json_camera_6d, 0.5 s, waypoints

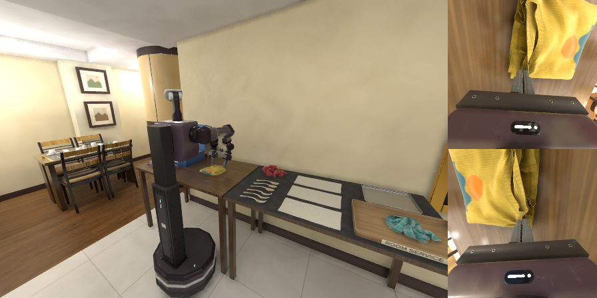R 4 175 1688, -28 96 5, 53 11 84, 2. L -116 155 1776, -5 99 -11, -53 -11 -84, 2. Base. Camera 656, -3 -96 -26
{"right": {"position": [0.004, 0.175, 1.688], "rotation": [-0.803, -0.263, 0.534, 0.525, 0.109, 0.844], "gripper": 0.002}, "left": {"position": [-0.116, 0.155, 1.776], "rotation": [0.847, -0.018, -0.531, -0.530, -0.113, -0.841], "gripper": 0.002}, "base": [0.000, 0.000, 0.000]}

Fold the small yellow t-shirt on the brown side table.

{"right": {"position": [0.013, 0.181, 1.700], "rotation": [-0.803, -0.262, 0.535, 0.526, 0.109, 0.843], "gripper": 0.000}, "left": {"position": [-0.107, 0.161, 1.789], "rotation": [0.847, -0.018, -0.532, -0.530, -0.112, -0.840], "gripper": 0.000}, "base": [0.000, 0.000, 0.000]}
